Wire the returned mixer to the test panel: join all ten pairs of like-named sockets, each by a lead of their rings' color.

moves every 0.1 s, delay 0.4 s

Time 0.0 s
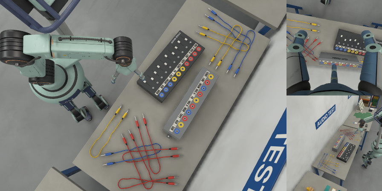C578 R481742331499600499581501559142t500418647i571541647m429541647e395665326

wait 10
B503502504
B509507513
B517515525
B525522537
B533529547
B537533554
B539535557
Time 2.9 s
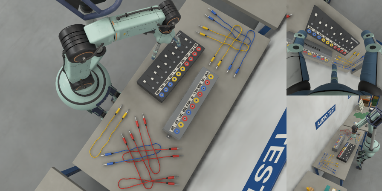C578 R522742366499600499553501585142t500418647i571541647m429541647e445665330

R502505440498497505500t500506499i491495499m509495499
R502512440499497505500t500505500i490495500m510495500
R501516440499497506500t500505500i489494500m511494500
R500517440499498506500t500507500i489494500m511494500
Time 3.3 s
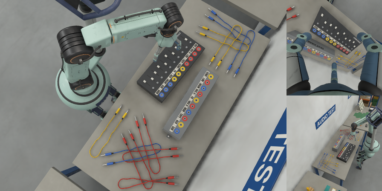C578 R523735356496600498551503586125t500429647i561535647m439535647e443665329

R499517439500498505500t500508500i490494500m510494500
R499517439501497504500t500509500i490494498m510494498
R499517439501497504500t500509500i490494494m510494494
R498517439501497503500t500509500i490494491m510494491
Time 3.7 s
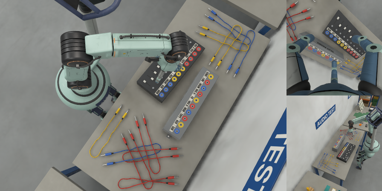C578 R524740330488599497547508588102t500437646i549529647m451528647e445666325

R498517439501497503500t500508500i488493488m511493488
R498516440502496502500t500512495i490494492m510494492
R498516439502495501500t500512491i491494495m510494495
R497516439502495501500t500512489i493496499m507496499
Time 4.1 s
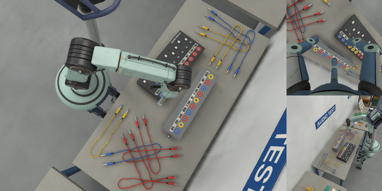C578 R523747303482598500543508590074t500448646i536521643m465521643e450668320

R497517439501495500500t500512491
R497517440501494499500t500509495i498499500m502499500
R496517440501494499500t500507498
R495517440501493498500t500505499
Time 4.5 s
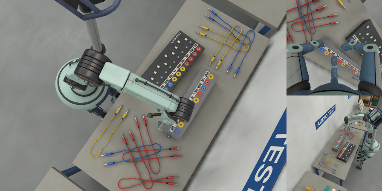C578 R522754277479598503537505593045t500463640i523513633m477513633e457672312

R494518440500492498500t500495502i497498498m503498498
R493520442500492498500t500502500i499500500m501500500
R493523449500493498500i501500500m499500500
R494525459499494498500i501501501m499501501
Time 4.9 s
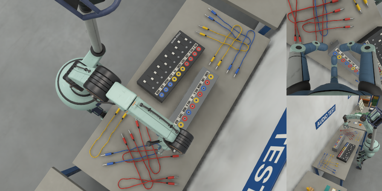C578 R521761251480598505529502596033t500474633i520512633m480512633e464679300

R496524474499496498500
R498520487499498499500
R500512495
hold
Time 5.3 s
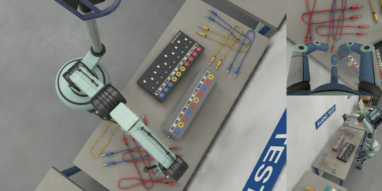C578 R518770228482598504518499598030t500476633i520511632m480511632e469689286

hold
hold
B500501500
B500504500
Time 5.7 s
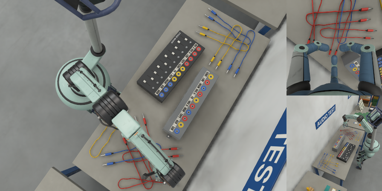C578 R517777222483598503516500599030t500477633i520512633m480512633e470694281

B500508500
B499513500
B499517500
B499520500
B498524500
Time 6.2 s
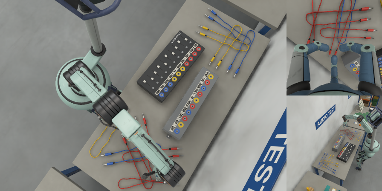C578 R518777223483599503516500599030t500477633i520512633m480512633e470694282

R500500500 B498528500
B498530500
B498532500
B498534499
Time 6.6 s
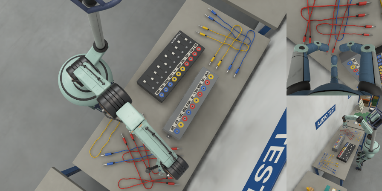C578 R522777230483599503516500599030t500477633i520512633m480512633e474694288

B498536499
B498537500
B498537500
B498537500
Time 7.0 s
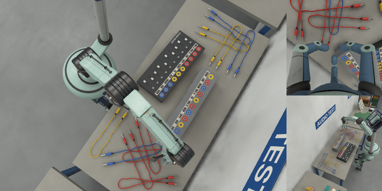C578 R528777242483599503516500599030t500477633i520512633m480512633e480694299

B498537500
B498536500
B498535500
B498533500
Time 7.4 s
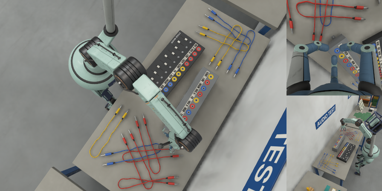C578 R536777256483599503516500599030t500477633i520512633m480512633e487694313

B498531500
B498528499
B498524499
B499521500
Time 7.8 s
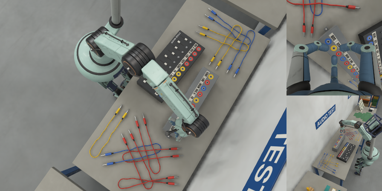C578 R544777270483598503516500599030t500477633i520512633m480512633e495694327

B499518500
B499514500
B500509500
B500505500
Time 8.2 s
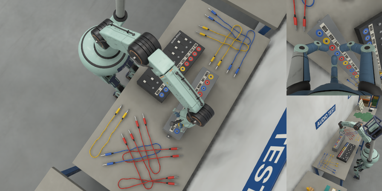C578 R549777280483598503516500599030t500477633i520512633m480512633e501694338

hold
hold
hold
hold
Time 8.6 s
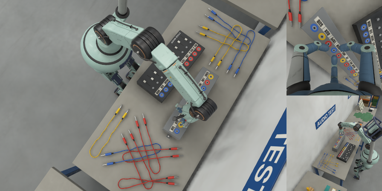C578 R552777285483599503516500599030t500477633i520512633m480512633e504694344

hold
R500484500500502500500
R499469499500506500500
R494465499498516501500
R489470499497526501500
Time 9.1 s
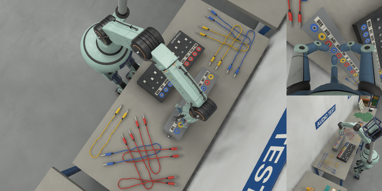C578 R552777285483599503516500599030t500477633i520512633m480512633e504694344

R487483499497531501500
R486497499497532502500
R485505498497533502500
R486509498497532502500
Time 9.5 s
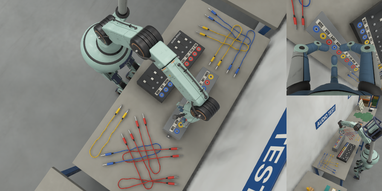C578 R551766285483598503528502596030t500477633i520512633m480512633e503692345

R485511499497533502500
R486511499497532502500
R486511499497533503500
R485511499497533503500
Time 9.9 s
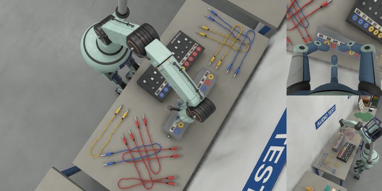C578 R545763284483598506569507572030t500477633i520512633m480512633e499689345

R485511498497532503500
R486511499497532503500
R486511499497533503500
R486511499497533503500
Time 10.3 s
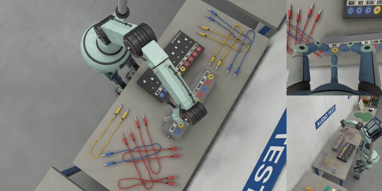C578 R538768284484598510595513530030t500477633i520512633m480512633e497688345

R486511499497533503500
R485511499497533504500
R485511499497532504500
R486511499497532504500
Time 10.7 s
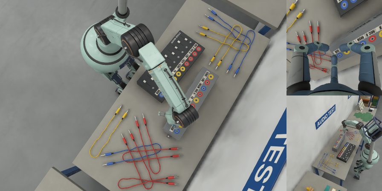C578 R532773283485598512597517481030t500477633i520512633m480512633e494687344

R486510499497533504500
R486510499498532504500
R486510499498532504500
R486511499497532504500
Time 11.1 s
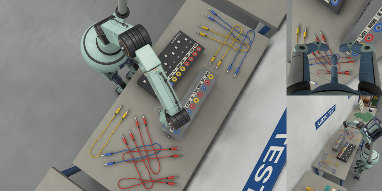C578 R526778283486598515575520436030t500477633i520512633m480512633e492686343

R486510499497532504500
R486510499498532505500
R486511500498533505500
R486511500498533505500
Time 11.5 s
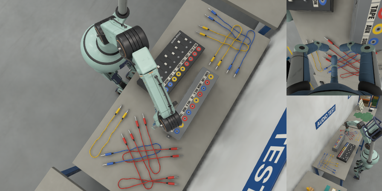C578 R520782282488598517533520408030t500477633i520512633m480512633e489686342

R486510499498532505500
R486511499498532505500
R486511499497532505500
R486512500498533505500
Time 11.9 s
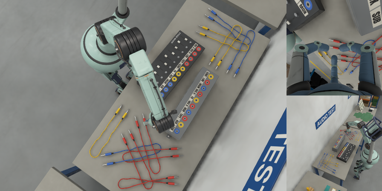C578 R513787282490598518484517403030t500477633i520512633m480512633e487686340

R486514500498532505500
R486518499498532505500
R487525499499530505500
R489529500499525504500
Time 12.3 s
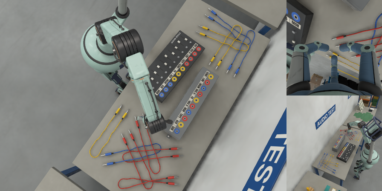C578 R507792282492598519439510421030t500477633i520512633m480512633e485686339

R493529500499516503500
R496524501499508501500
R498514501
hold
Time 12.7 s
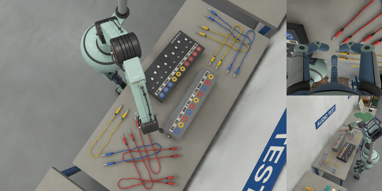C578 R501800282494598520409503458030t500477633i520512633m480512633e483688336

R500500499500500500500
hold
hold
R500509497
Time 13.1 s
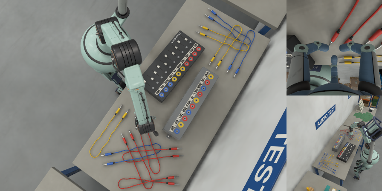C578 R499810282495598520404500473030t500477633i520512633m480512633e483691332

R500519494501499501500
R500525494
R500526496500499500500
R500522499
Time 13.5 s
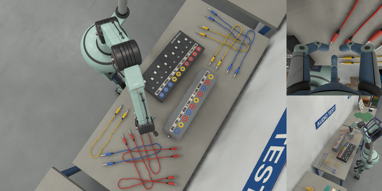C578 R499810282495598520404500473030t500477633i520512633m480512633e484691332

R500515500
R500508500
R500503500
hold
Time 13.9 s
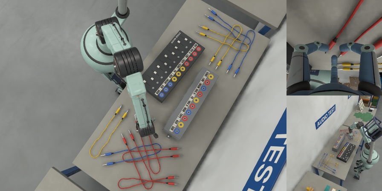C578 R499820279494597521404500472030t500477633i520512633m480512633e485698326

Ri502500502
Rt500505500i498498502m504497500
R500502501i497498501
Rt500505500i497498501m505497500
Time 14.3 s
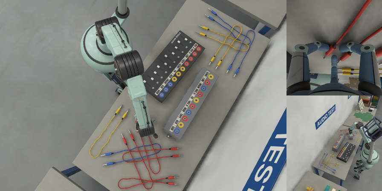C578 R499824279494598521404500472029t500477633i518511631m480512633e486700325

R500503501t500504500i497498501m505497500
R500503501t500499500m505497500
R500503501t500501498i499499500m503498497
R500504501t500508495i492495495m510494492
